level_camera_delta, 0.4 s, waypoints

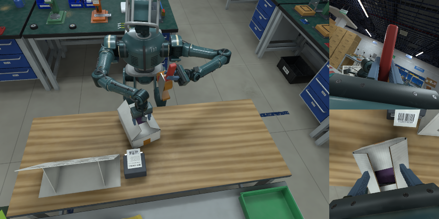R -79 979 679, -2 100 1, -90 -2 -44, 78. L 55 725 789, -75 -44 -50, -42 -27 87, 22. Base. Camera 1167, 4 79 61, 100 -5 0

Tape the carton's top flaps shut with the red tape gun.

R505526504500501500477 L447512527491499496478 B500500500
